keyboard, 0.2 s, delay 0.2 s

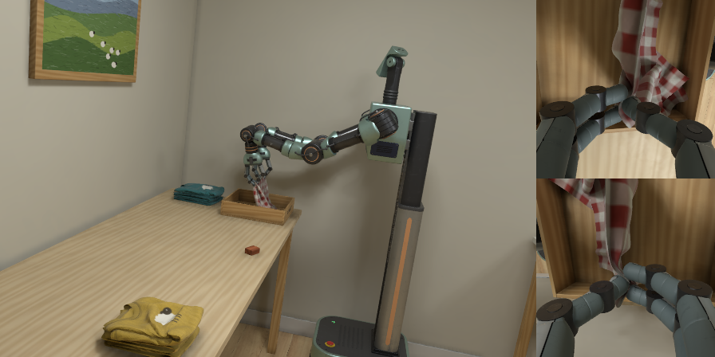R 30 484 2459, 17 97 -18, -96 21 20, 0, tips 0 -6 142, 12 6 144, -12 7 144. L 0 484 2315, 23 97 10, 96 -21 -21, 0, tips 0 5 143, 12 -6 145, -12 -8 146. Base. Camera 646, 2 19 98, 99 -12 0

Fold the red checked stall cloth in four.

R> r18 L> d1 r18
